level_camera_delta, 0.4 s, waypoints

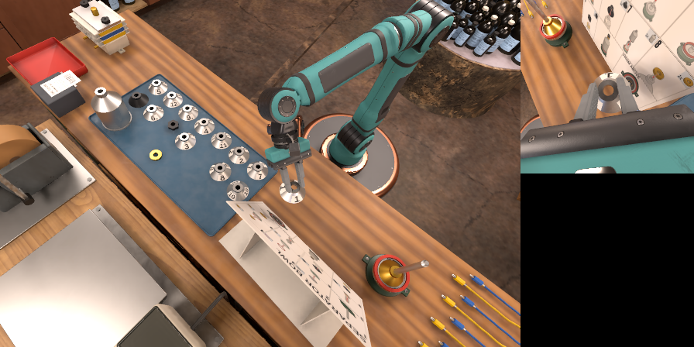R 151 682 325, 29 74 -61, -90 0 -43, 30. Base. Camera 874, 7 88 46, 100 -8 0

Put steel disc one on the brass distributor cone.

R635456410497500499470 B500500500
